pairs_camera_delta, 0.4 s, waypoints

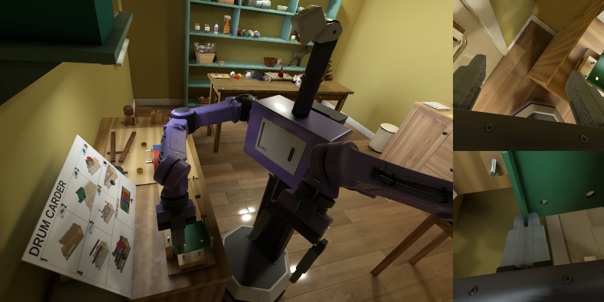R -127 257 590, 2 98 22, 93 -10 34, 3. L 95 202 436, -48 85 21, -66 -51 55, 94. Base. Camera 698, 13 -80 -58

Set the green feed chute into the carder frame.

R: position x=-2 y=+8 z=+3 rotation rx=-0.4 ry=+0.3 rz=+0.1 grip=-3 | L: position x=+0 y=-1 z=+0 rotation rx=+0.0 ry=+0.0 rz=+0.1 | base forward=+0 left=+0 turn_left=+0.0
